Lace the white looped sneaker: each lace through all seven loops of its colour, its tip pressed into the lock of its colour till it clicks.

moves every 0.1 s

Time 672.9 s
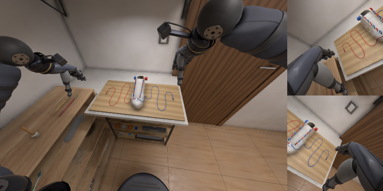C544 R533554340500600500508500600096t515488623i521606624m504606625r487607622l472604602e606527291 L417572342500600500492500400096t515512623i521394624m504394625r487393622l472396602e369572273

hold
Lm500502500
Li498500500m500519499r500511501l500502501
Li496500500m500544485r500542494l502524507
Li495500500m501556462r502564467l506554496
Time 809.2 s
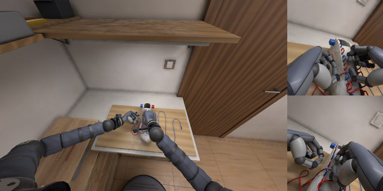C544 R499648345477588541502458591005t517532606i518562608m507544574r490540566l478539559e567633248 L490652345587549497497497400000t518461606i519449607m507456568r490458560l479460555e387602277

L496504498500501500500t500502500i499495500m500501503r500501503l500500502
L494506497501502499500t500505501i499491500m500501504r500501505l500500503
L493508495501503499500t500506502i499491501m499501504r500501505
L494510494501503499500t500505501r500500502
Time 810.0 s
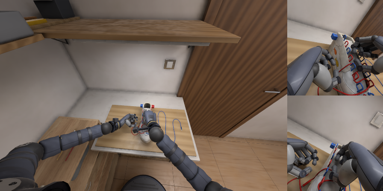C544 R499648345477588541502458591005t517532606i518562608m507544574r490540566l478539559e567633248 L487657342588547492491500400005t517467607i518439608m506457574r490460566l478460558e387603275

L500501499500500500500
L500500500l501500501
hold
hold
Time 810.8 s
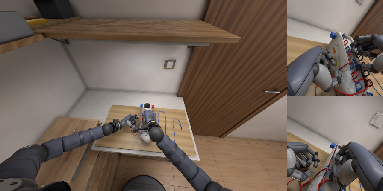C544 R499648345477588541502458591005t517532606i518562608m507544574r490540566l478539559e567633248 L489659342590542492491500400005t517468607i518439608m506457574r490460566l479460559e389606274

L508504499499500494500
L507504500500500496500
L505503500500500498500
L504501500
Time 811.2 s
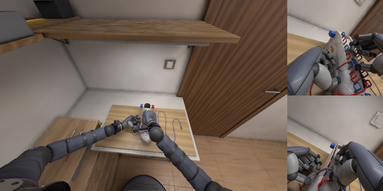C544 R499648345477588541502458591005t517532606i518562608m507544574r490540566l478539559e567633248 L492660342592537492491500400005t517468607i518439608m506456574r490460566l479460559e392609274

L503501499
hold
L501500500
L501500500
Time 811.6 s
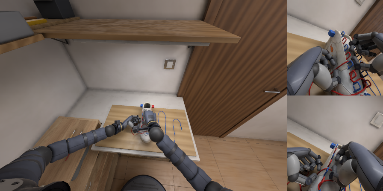C544 R499648345477588541502458591005t517532606i518562608m507544574r490540566l478539559e567633248 L492660342592537492491500400005t517468607i518439608m506456574r490460566l479460559e392610274

hold
hold
hold
hold
hold
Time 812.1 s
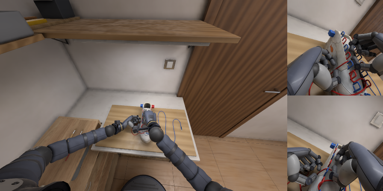C544 R499648345477588541502458591005t517532606i518562608m507544574r490540566l478539559e567633248 L492660342592537492491500400005t517468607i518439608m506456574r490460566l479460559e392610274

Li499499500
Lt500499499
hold
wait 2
Lt500500501
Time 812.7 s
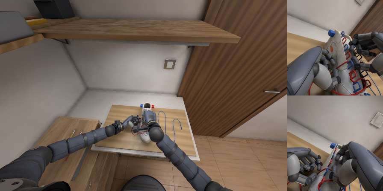C544 R499648345477588541502458591005t517532606i518562608m507544574r490540566l478539559e567633248 L492660342592537492491500400004t517467606i518438608m506456574r490460566l479460559e392610274

hold
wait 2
Lt500496500i500505500
hold
Li501505500
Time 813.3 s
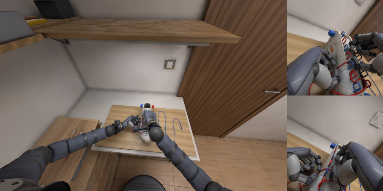C544 R499648345477588541502458591005t517532606i518562608m507544574r490540566l478539559e567633248 L492660342592537492491500400001t518464606i518441608m506456574r490460566l479460559e392610274

Lt500498500i501505500
Li501505500
Lt500501500
Lt500504500i500505500
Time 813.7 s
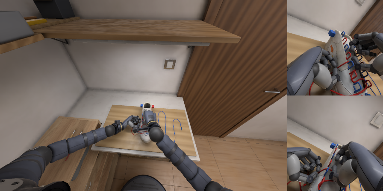C544 R499648345477588541502458591005t517532606i518562608m507544574r490540566l478539559e568633248 L492660342592537492491500400000t518463606i519445608m506456574r490460566l479460559e393609274

Li500505499
hold
Li501505499
Lt500498499i500501499
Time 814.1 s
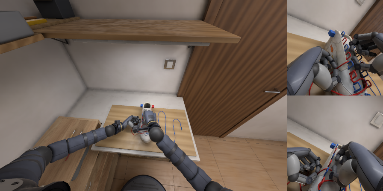C544 R499648345477588541502458591005t517532606i518562608m507544574r490540566l478539559e567633248 L492660342592537492491500400000t518466606i519450607m506457574r490460566l479460559e392610274

Lt500495498i500502499m500500499r500500499l500500499
Lt500494498i500502498m500500497r500500497l500500497
Li501503499
Lt500497499i500502499m500500497r500500497
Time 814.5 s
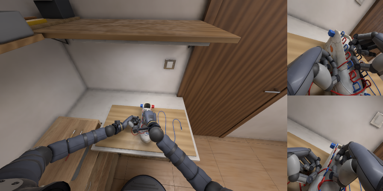C544 R499648345477588541502458591005t517532606i518562608m507544574r490540566l478539559e567633248 L492660342592537492491500400000t518463606i520451607m506456572r490460564l479460557e393610274

Lm500500497r500500497l500500498
Lt500497499i500502499m500500497l500499498
Lm500500497r500499498
hold
hold
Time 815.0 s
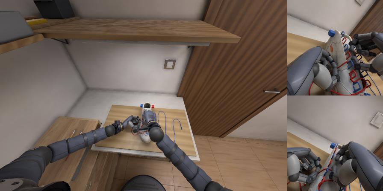C544 R499648345477588541502458591005t517532606i518562608m507544574r490540566l478539559e567633248 L492660342592537492491500400000t517463606i520451607m506456568r490459560l478459555e392610274

L500499500
L499498500
L496497501
L494496502
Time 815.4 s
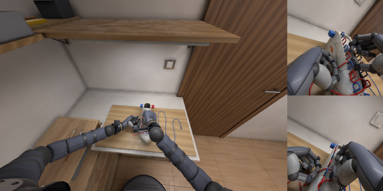C544 R499648345477588541502458591005t517532606i518562608m507544574r490540566l478539559e567633248 L491659342592537492491500400000t517463606i519451607m506456567r490459560l478459555e392609274

L495494502
L496493502
L497492503r500499499
L498492504i501503499
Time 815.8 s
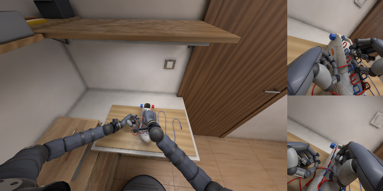C544 R499648345477588541502458591005t517532606i518562608m507544574r490540566l478539559e567633248 L490657343592537492491500400000t517463606i519451607m506456567r490459560l478459555e390607274

L500493503i501503498l500500499
L500495502t500496498m500500499
Li500503498r500500499
hold
